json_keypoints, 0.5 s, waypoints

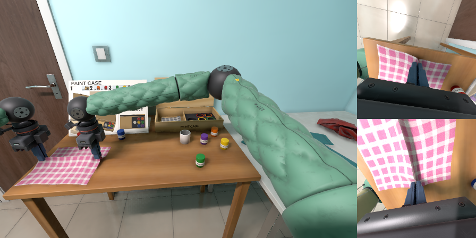R 690 190 834, 0 0 -100, 98 -20 0, 3. L 730 404 834, 0 0 -100, 98 -19 0, 3. Base. Camera 151 -17 1245, 86 -22 -46, -24 -97 1
{"right": {"points": [690.3, 190.6, 953.6, 679.0, 192.4, 833.6, 701.1, 187.9, 833.6]}, "left": {"points": [729.7, 403.7, 954.3, 740.7, 401.5, 834.3, 718.6, 405.9, 834.3]}, "base": [0.0, 0.0, 0.000]}

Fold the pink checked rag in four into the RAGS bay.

{"right": {"points": [710.1, 187.0, 1004.2, 697.4, 188.9, 884.2, 722.1, 183.9, 884.2]}, "left": {"points": [749.0, 400.5, 1005.0, 761.4, 398.2, 885.0, 736.7, 403.1, 885.0]}}
